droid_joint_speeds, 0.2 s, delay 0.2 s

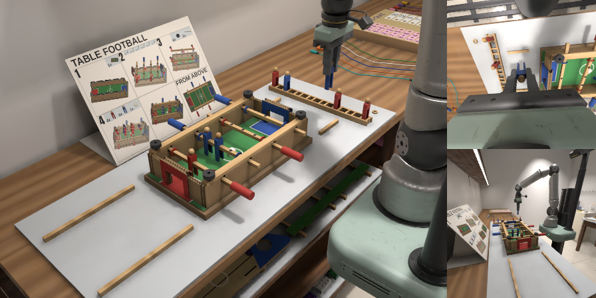R joints 38 1 10 121 0 58 -26, 368 -175 198, 0 0 -100, 3 100 0, 19. Torso joints 430. Base. Camera -186 817 715, 57 -59 -57, -74 -67 -4

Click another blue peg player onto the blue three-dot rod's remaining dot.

[-0.39, -0.02, 0.34, 0.07, 0.01, -0.06, 0.73, 1.00, 0.000, 0.000, 0.000, 0.00]
